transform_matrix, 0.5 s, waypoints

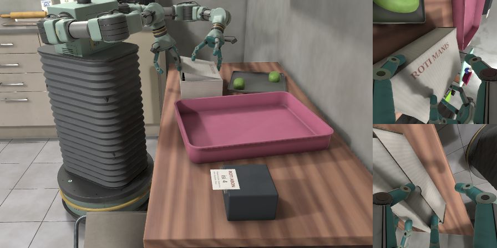R 437 71 893, 24 16 -96, -88 46 -15, 91, tips 0 -53 147, 46 26 146, -48 27 147. L 569 166 916, 10 -75 -65, 63 -46 62, 129, tips 0 73 147, 63 -37 147, -60 -38 147. Base. Camera 1203 -1128 1347, -45 76 -46, 87 50 -2
right matrix: -0.413 -0.877 0.245 0.437 -0.875 0.457 0.161 0.071 -0.253 -0.148 -0.956 0.893; gripper: 0.091; thumb: 0.000 -0.053 0.147; index: 0.046 0.026 0.146; middle: -0.048 0.027 0.147
left matrix: 0.768 0.633 0.101 0.569 0.478 -0.459 -0.749 0.166 -0.427 0.623 -0.655 0.916; gripper: 0.129; thumb: 0.000 0.073 0.147; index: 0.063 -0.037 0.147; middle: -0.060 -0.038 0.147
base: 0.000 0.000 0.000

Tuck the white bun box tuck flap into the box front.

right matrix: -0.403 -0.871 0.282 0.406 -0.867 0.462 0.187 0.052 -0.293 -0.169 -0.941 0.908; thumb: 0.000 -0.054 0.147; index: 0.046 0.027 0.146; middle: -0.047 0.026 0.146
left matrix: 0.829 0.517 0.213 0.561 0.508 -0.536 -0.674 0.160 -0.235 0.667 -0.707 0.904; gripper: 0.126; thumb: 0.000 0.074 0.147; index: 0.058 -0.036 0.148; middle: -0.059 -0.040 0.147
